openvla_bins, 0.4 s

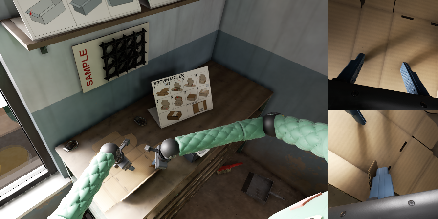R -51 285 1127, -37 53 76, -1 -83 56, 0. L -193 286 1137, 24 45 86, 70 53 -47, 72. Base. Camera 1026, 7 -72 -69

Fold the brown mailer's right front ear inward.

127 138 121 96 154 165 0 128 128 128 128 128 128 167 128 128 128
